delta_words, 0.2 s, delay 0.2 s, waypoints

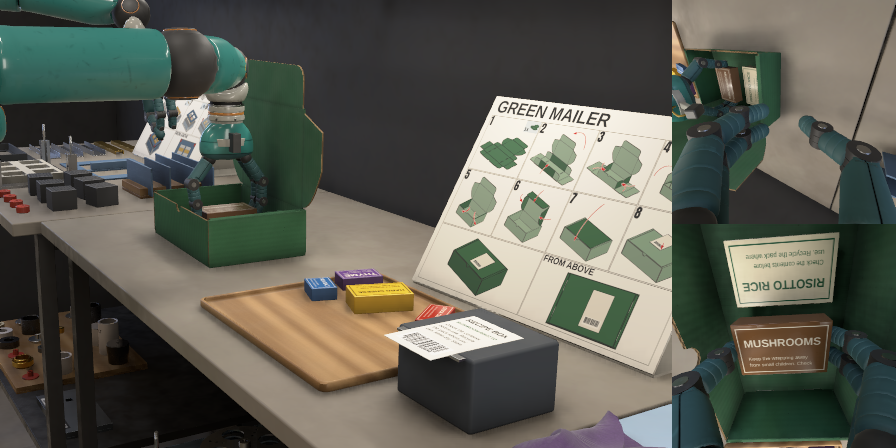R -179 325 1486, -1 100 -1, 87 1 49, 84, tips 0 -52 145, 12 49 147, -12 49 147. L -319 212 1684, 30 86 -40, -40 50 77, 30, tips 0 24 146, 12 -23 147, -12 -23 147. Base. Camera 385, 0 23 97, 100 -1 0

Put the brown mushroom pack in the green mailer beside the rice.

R right 2 down 34 away 2 tipaway 0 open 2t500498500i500502500m500502500 L up 1 away 1 open 1t500500500i500500500m500500500 B499500500
